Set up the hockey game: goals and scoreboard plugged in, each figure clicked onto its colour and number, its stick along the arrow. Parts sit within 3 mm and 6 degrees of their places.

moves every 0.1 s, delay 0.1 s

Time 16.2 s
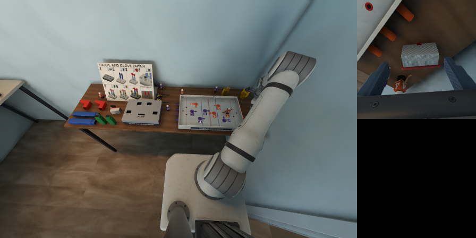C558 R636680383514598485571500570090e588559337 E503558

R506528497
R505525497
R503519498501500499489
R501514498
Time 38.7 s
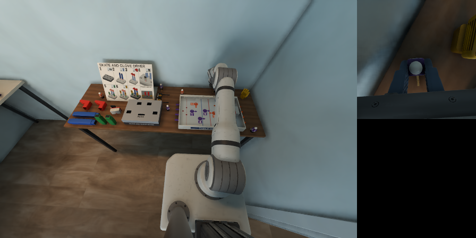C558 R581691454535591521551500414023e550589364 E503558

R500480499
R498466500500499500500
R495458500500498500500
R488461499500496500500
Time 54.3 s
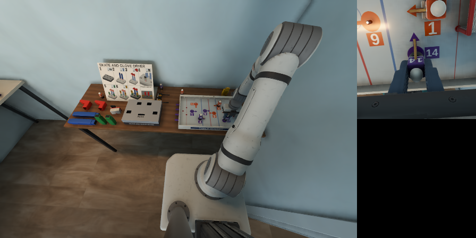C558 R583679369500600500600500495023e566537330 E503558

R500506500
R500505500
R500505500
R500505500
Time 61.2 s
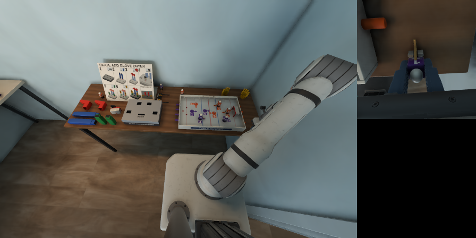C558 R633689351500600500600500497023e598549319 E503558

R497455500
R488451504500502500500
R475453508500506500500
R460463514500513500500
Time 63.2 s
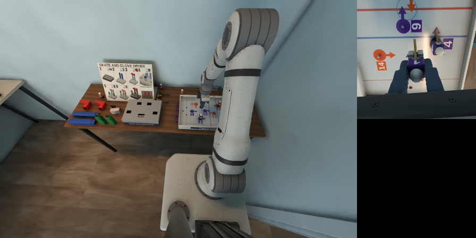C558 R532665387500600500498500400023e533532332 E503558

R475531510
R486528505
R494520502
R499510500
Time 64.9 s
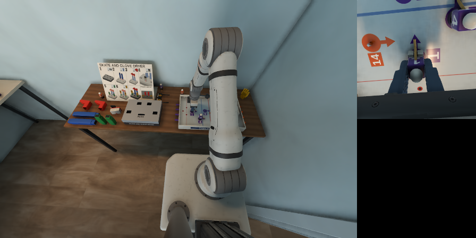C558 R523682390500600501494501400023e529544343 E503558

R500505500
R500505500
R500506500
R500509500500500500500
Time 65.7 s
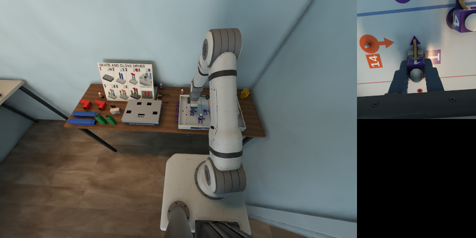C558 R523683391499600501494501400023e529544344 E503558

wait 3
R500500500
R500499500
hold
hold
R500499500500500499513
hold
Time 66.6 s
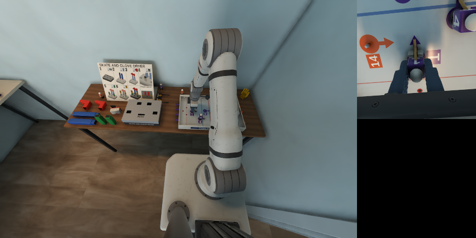C558 R523683390499600501494501400023e529544343 E503558

hold
hold
hold
R500500500
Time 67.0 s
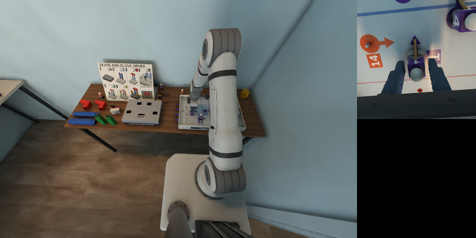C558 R523683390500600501494501400036e529544343 E503558

R500496500
R500489500
R498485500
R495488502
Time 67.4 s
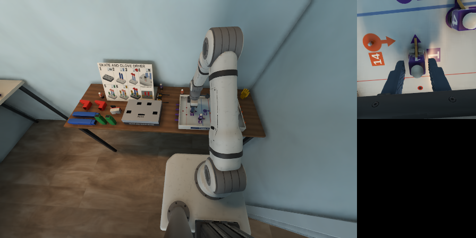C558 R523679391500600501494501400036e529542341 E503558

R486493507
R475497513
R463499519500500500485
R453500525
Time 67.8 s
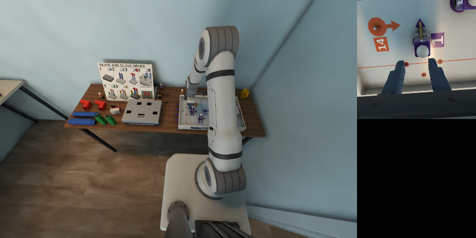C558 R513677396500600501494501400036e523543342 E503558

R447500528
R444500529
R443500529500501500500
R443501529
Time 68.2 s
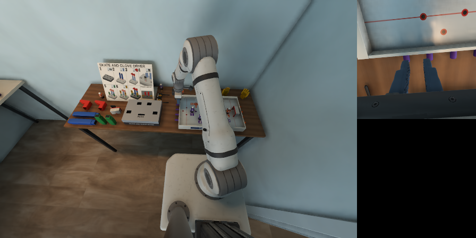C558 R490677407500600500494500400021e511552346 E503558

R447503528
R454505524
R465506518500500501500
R478507512
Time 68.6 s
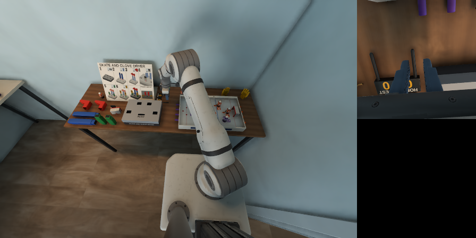C558 R469680418500600500494500400021e501565350 E503558

R489507507
hold
hold
R500499499
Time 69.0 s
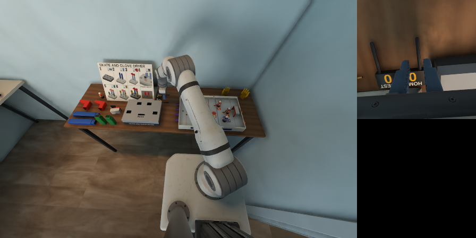C558 R467681419500600500494500400021e499568351 E503558

hold
hold
R501505500
R503512499
R503521499
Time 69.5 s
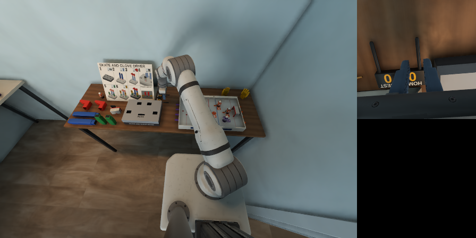C558 R467683419500600500494500400021e499569351 E503558

R503526499
R502525499
R501520500
R500514500
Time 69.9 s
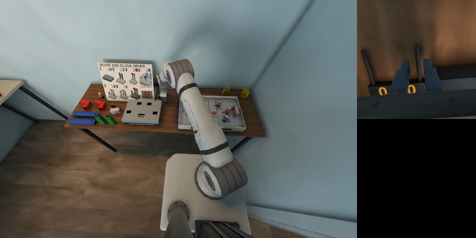C558 R469693419500600500494500400021e499575353 E503558

R500510500
R500505500
hold
hold
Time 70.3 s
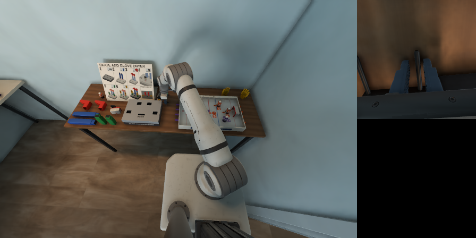C558 R469696419500600500494500400021e498577354 E503558

R500500500500500500479
hold
hold
hold
hold
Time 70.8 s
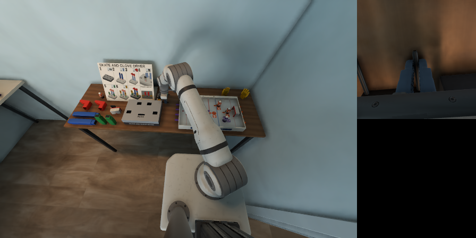C558 R469696419500600500494500400007e498578354 E503558

hold
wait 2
R507499499
R514499499
R522499499
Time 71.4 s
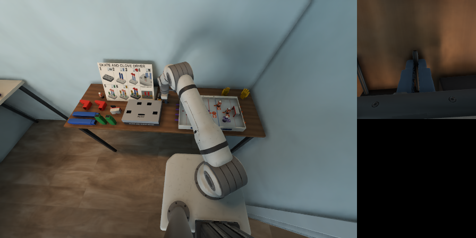C558 R471696419500600500494500400006e500576354 E503558

R525500498
R522500498
R517500499
R509499499
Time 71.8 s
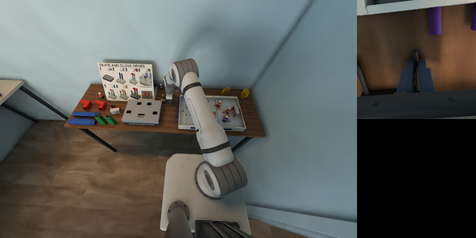C558 R480696418500600500494500400006e504574355 E503558

hold
hold
hold
R500500500500500500513
hold
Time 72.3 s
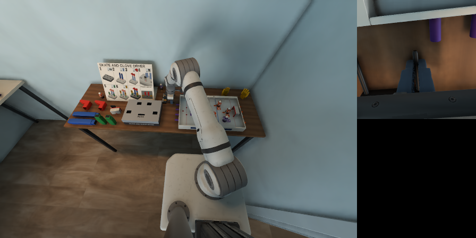C558 R481696418500600500494500400006e505573355 E503558

hold
hold
hold
hold
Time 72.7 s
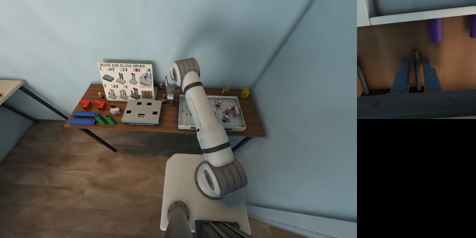C558 R481696418500600500494500400019e505573355 E503558

R500495500
R500487500
R499478500
R499471501
R497471502500496500539
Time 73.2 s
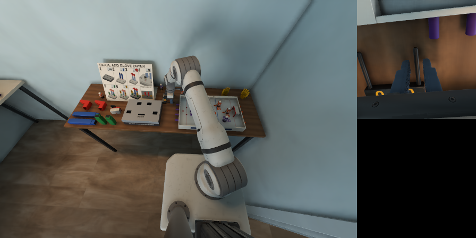C558 R481690418500600500494500400019e505568353 E503558

R496478503500490500500
R495486504500482500500
R494490505500475500500
R493492506500470500500
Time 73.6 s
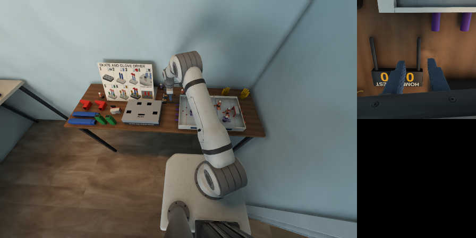C558 R479681420500600500518500402047e505565351 E503558

R491493507500467500500
R490496508499465500500
R490497509500465500500
R490499509500465500500
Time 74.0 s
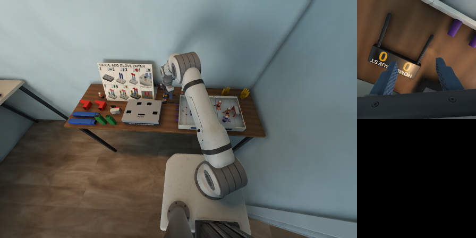C558 R475679423500600500557500418058e504567352 E503558

R490499508500465500500
R490500508500465500500
R490501508500466500500
R490500508500468500500
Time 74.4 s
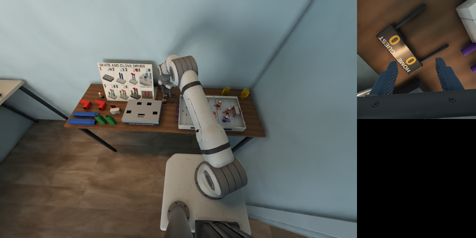C558 R471679426500600500590500456058e501572353 E503558

R490500508500472500500
R490501508500480500500
R490502508500488500500
R493503506
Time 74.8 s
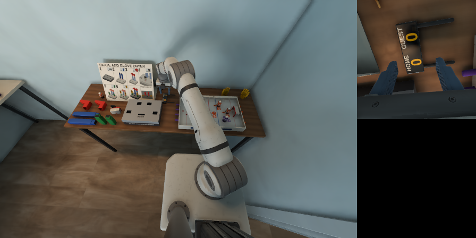C558 R467679430500600500600500490058e499578355 E503558

R497501503500498500500
hold
hold
R500500500
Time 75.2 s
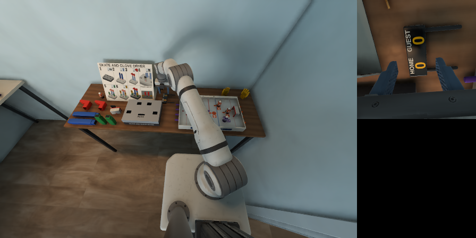C558 R465680431500600500600500494058e499579355 E503558

R500503500
R499509498
R498518497
R498526497
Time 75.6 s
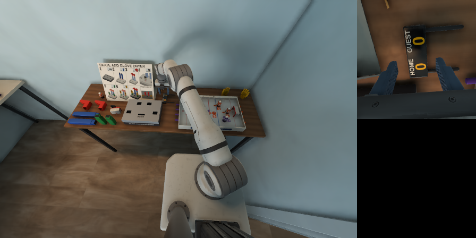C558 R465684430500600500600500494058e498581356 E503558

R499529499
R500525500
R500519500500500500492
R500513500
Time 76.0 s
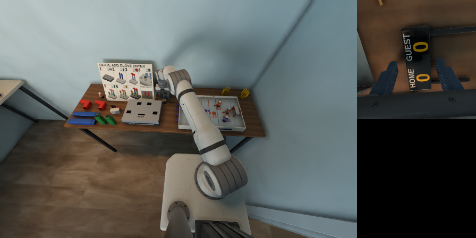C558 R465694430500600500600500494058e498589357 E503558

R500509499
hold
hold
R500500500500499500460
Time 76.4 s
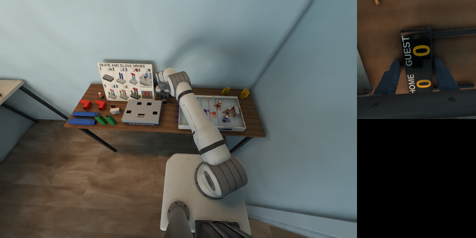C558 R465696430500600500600500494046e497590357 E503558

R501500500500499500460
R501500500500500500460
R500500500500501500490
R500500500500500500490
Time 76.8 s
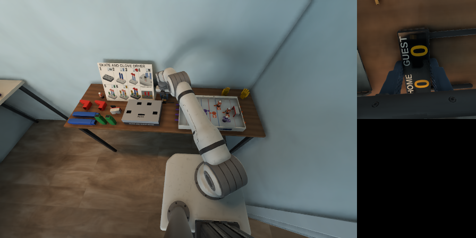C558 R465697430500600500600500494039e497590357 E503558

R500500499500500500490
hold
hold
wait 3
R500492500
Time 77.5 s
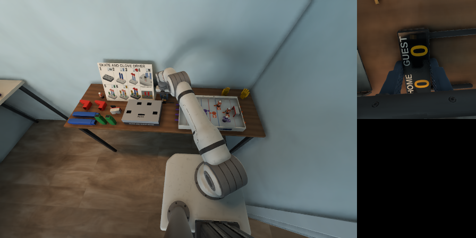C558 R465697430500600500600500494039e497590357 E503558

R500482500
R500467500
R501457500
R505449500502502501500
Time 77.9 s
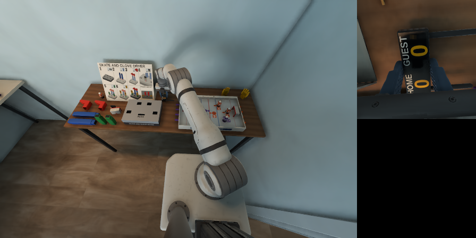C558 R465685430500600500600500494039e498581355 E503558

R511447500505504502500
R524454499510510504500
R534465498515515506500
R540478498518518508500
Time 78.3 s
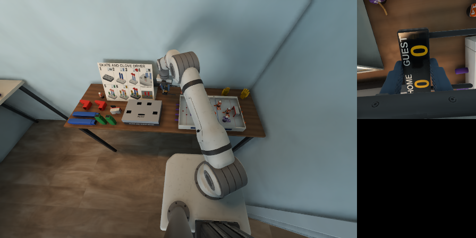C558 R474666430495599514598507481039e506559348 E503558

R540486499520519510500
R539492499520520511500
R539495499520520512500
R540496499519520514500
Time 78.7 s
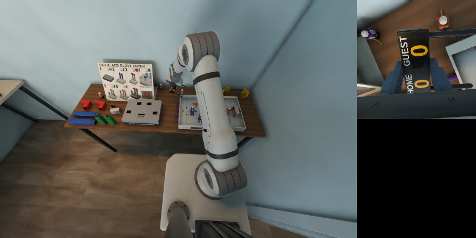C558 R491662430489589544586531459039e516544341 E503558

R541497500519520515500
R542496500520519516500
R541496499521518516500
R541495499521517516500
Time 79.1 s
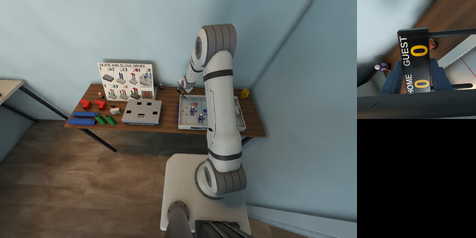C558 R508660429486570570563561452039e525540340 E503558

R542495499521516517500
R542495498521515518500
R542494498522514518500
R541494498523512518500
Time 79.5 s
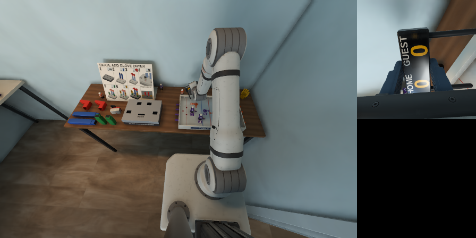C558 R526658428490542590534587463039e534546345 E503558

R543494497524511518500
R547495496523511518500
R549495495522510516500
R547498495517509510500
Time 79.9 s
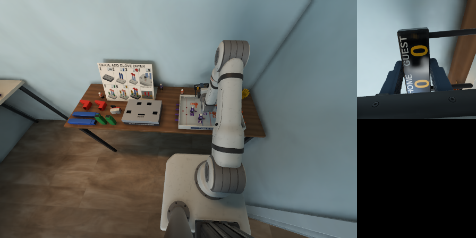C558 R545656426498510599506599490039e546559353 E503558

R542502495510508505500
R531506496504505502500
R519507497
R508505499
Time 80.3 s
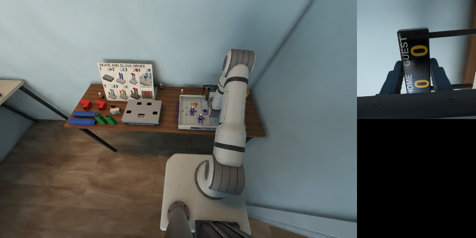C558 R559659424505501600501600499039e555566355 E503558

R502501500
hold
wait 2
R500500502
R500501504
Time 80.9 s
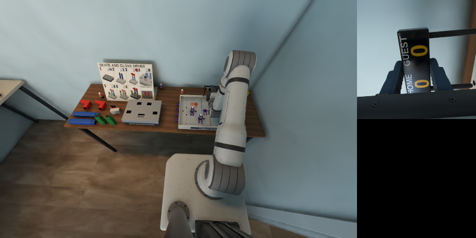C558 R559659425505501600501600499039e555566355 E503558

R500502504500500501500
R499502504
R500503502
R500504501
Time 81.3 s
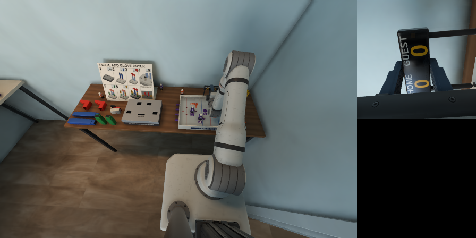C558 R559659426505501600500600499039e555567356 E503558

R500506500
R500506500
R500506500
R500506500
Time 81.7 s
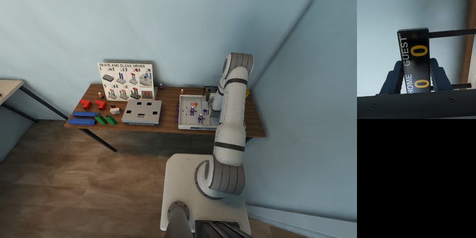C558 R559662427505501600500600499039e555569357 E503558

R500507500500500500500
R500508500
R500509500
R500509500
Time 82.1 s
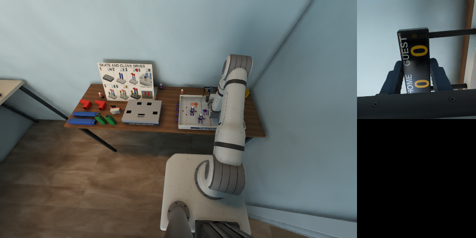C558 R559664427505500600500600500039e556572358 E503558

R500509500
R500509501
R500509501
R500511501
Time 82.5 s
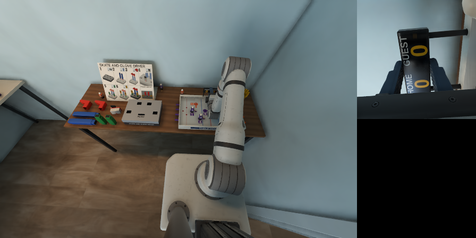C557 R559666427505499600500600501039e556574359 E503558

R500501501499500500500
hold
hold
hold
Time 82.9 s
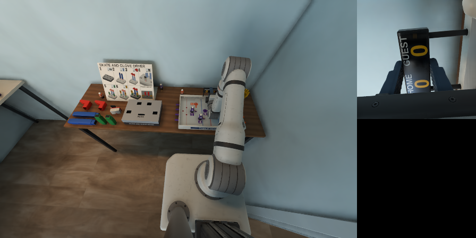C558 R559665427505500600500600500039e556573358 E503558

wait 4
R500500500
hold
hold
R500500500500500500513
hold
